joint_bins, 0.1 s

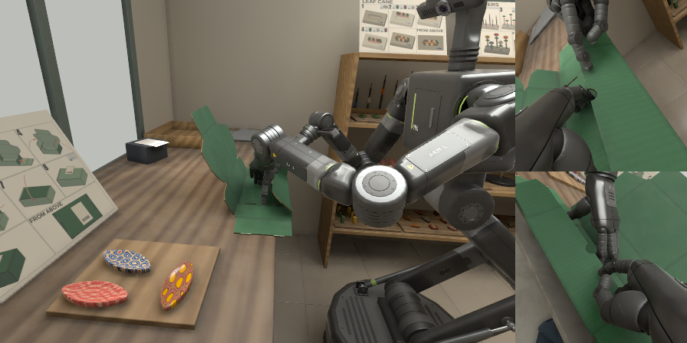R joints 22 14 -14 124 30 -83 -6, 464 -104 816, 19 13 -97, 79 56 23, 0, tips 33 78 95, 31 109 122, 6 40 64, -10 38 59, -22 37 55. L joints 64 23 -57 80 78 -71 -44, 539 37 788, 9 2 -100, -8 100 2, 96, tips 14 18 119, 20 -117 116, 3 -117 116, -12 -119 114, -28 -115 94. Torso joints 217. Base. Camera 505 849 1167, 6 -93 -35, -100 -8 4

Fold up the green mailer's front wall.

128 128 129 132 127 123 132 0 128 128 128 128 128 128 128 128 128 128 128 128 128 128 128 128 128 128 128 128 128 128 255 128 126 129 128 128 128 128 128 128 128 128 128 128 128 128 128 128 128 128
